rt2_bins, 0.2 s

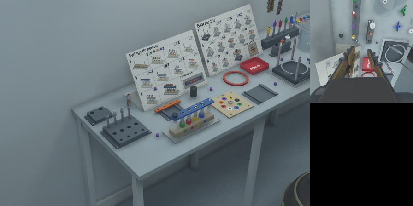R 671 -37 270, 0 0 -100, -99 -17 1, 38. Base. Camera -1010 1928 1460, 67 -45 -59, -57 -82 -1

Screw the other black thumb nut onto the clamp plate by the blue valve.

0 143 126 117 129 127 154 181 128 128 128
